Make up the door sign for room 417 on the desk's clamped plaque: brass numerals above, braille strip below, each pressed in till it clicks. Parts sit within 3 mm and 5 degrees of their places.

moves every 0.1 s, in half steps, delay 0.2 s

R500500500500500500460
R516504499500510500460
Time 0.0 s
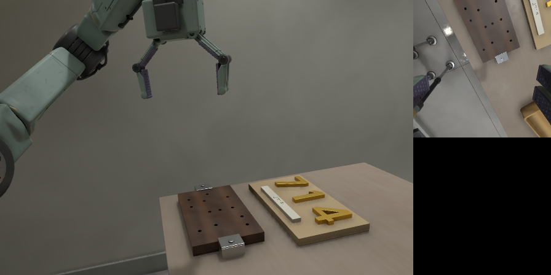C515 R489512369501600501598499479120e427488424

R538512500500526500460
R556520500500546500463
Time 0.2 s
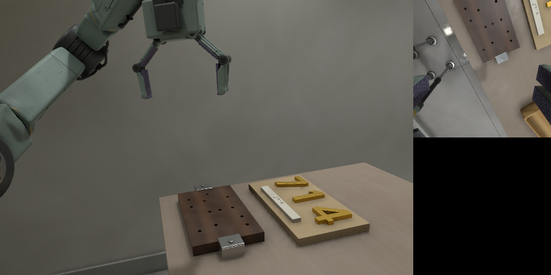C515 R490512369502600501597499476115e428488424

R560524501500564500500e543516493
R559524503500574500500e536510490
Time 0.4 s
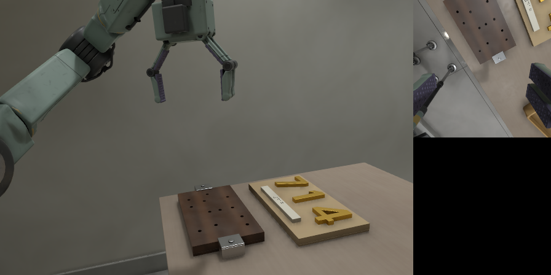C515 R494513369501600501594499467103e431489423

R557526501500574500500e530502488
R557528501498574499500e537516491
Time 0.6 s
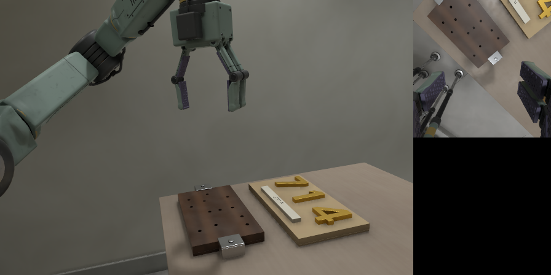C515 R502517369501600500579500439081e438492422

R556528500500576497500e534510489
R556528500501574498500e533510487
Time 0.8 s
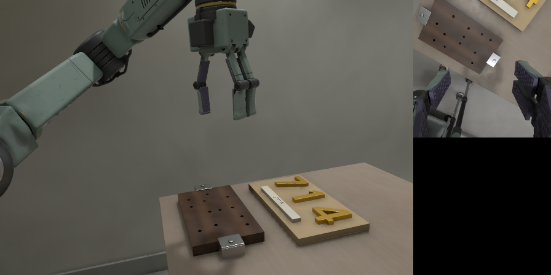C515 R507519369501600500565500424078e440492421

R556530500501576498500e541520486
R556532500500576500500e535516487
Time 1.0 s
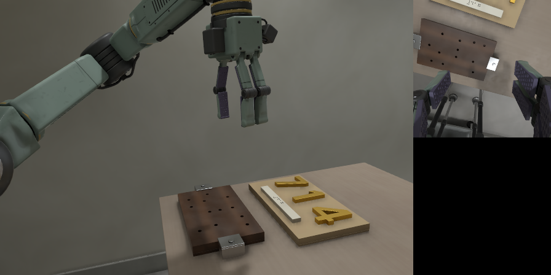C515 R512522369501600499543499410078e444494420

R554534502500576497500e531510486
R552532502500576497500
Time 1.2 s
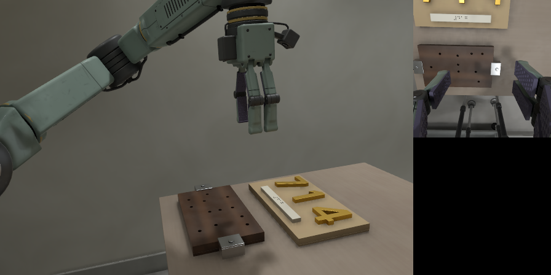C515 R520526369500600499510499400078e450496418

R551534499501576498500e537524485
R553536501501574498500e530508481
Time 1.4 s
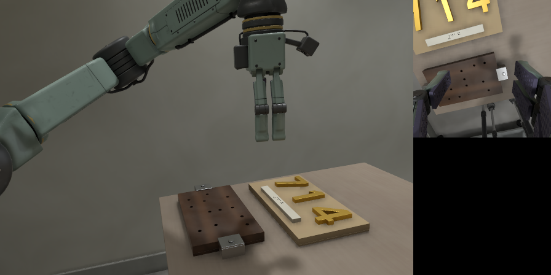C515 R524528369500600499489499401078e451496417

R552536502501574498500e530508481
R549536503500574500500
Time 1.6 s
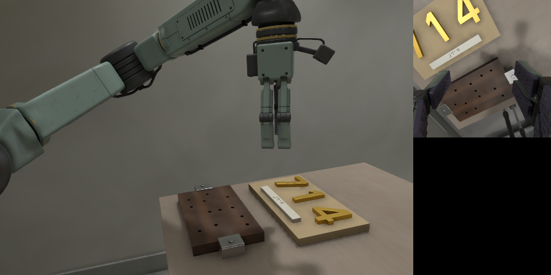C515 R531533369500600499456499410078e457499414

R548540500498574499500
R547542498500576497500e529516482
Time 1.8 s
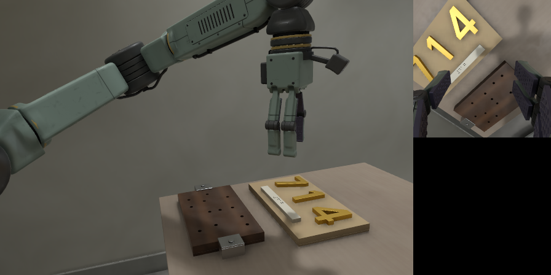C515 R536537370499600499434499425078e461501412

R544544502501576498500e522506482
R542542502501574498500e524514483
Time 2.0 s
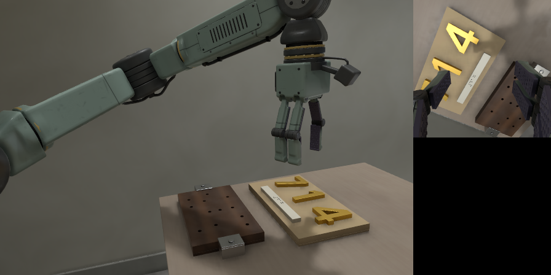C515 R541542369499600499416499446078e464504410

R540548501500576497500
R536550500500570497500
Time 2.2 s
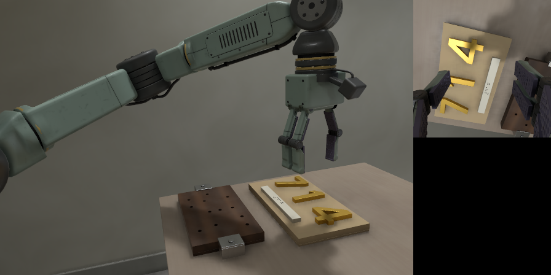C515 R545545370499600500407499464078e465504409

R533554500501562498500
R524554501501548498500
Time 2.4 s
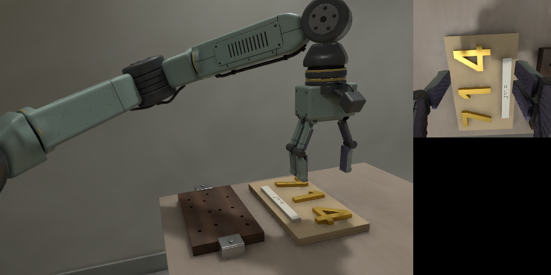C515 R549550370500600499400500491078e468507408

R516550499501534498500
R507536501500520500500
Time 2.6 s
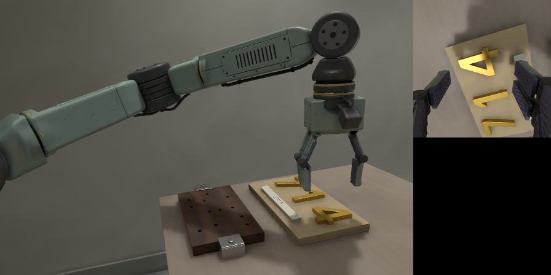C515 R552556370499600500401499512078e471510406

R503516500500508500500
hold
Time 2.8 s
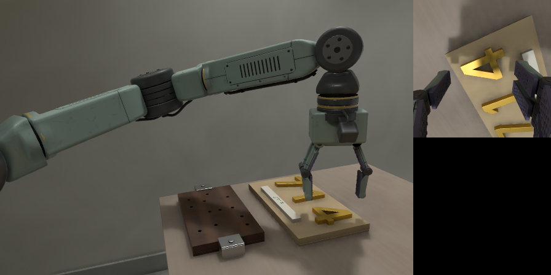C515 R553562370499600500403499524078e472514406

hold
R500502500
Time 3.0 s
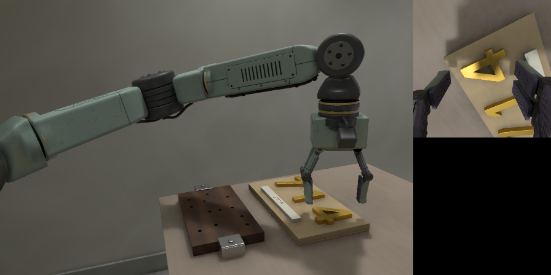C515 R554562370500600500403500524078e472514406

R500512500
R497522500500498500500
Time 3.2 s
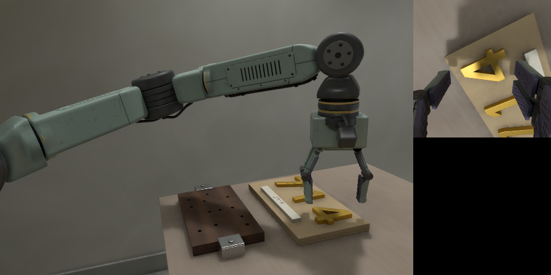C515 R554562370500600500403500524078e472514406

R497528500
R499528502500498500500
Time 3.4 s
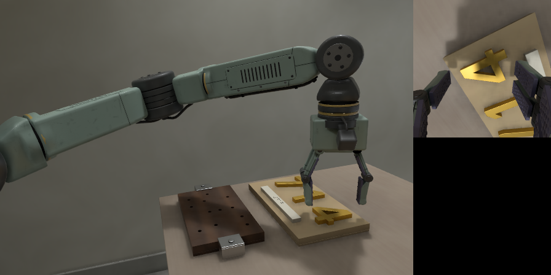C515 R553564370500600500403500524078e472516406

R500526500500498500500
R500524500
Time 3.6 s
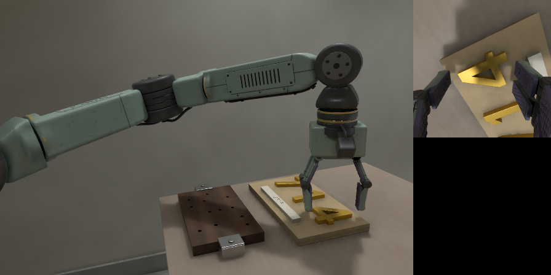C515 R553567370500600500403500523078e472517407

R500514500
hold
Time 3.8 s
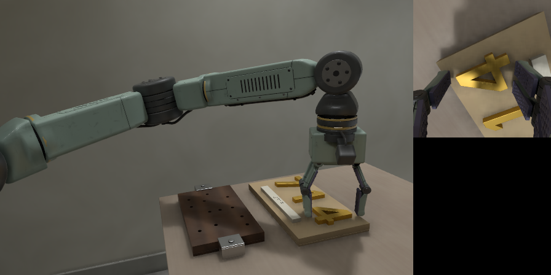C515 R553569370500600500403500522078e472518407

hold
R500500500500500500460
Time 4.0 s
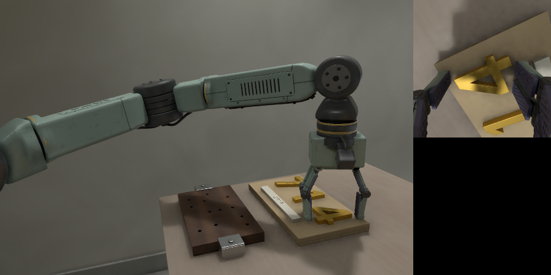C515 R553570370500600500403500522078e472518407

R500500500500500500460
R500500500500500500460
R500500500500500500460
